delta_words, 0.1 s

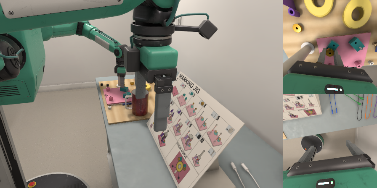R 19 195 341, 0 100 0, 27 0 -96, 110. L -106 516 1171, 0 100 0, -2 0 -100, 27. Base. Camera 579, 1 44 90, 100 -2 0

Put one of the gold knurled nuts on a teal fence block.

R right 0 tipaway 0 L down 1 cw 27 close 9 B500500500
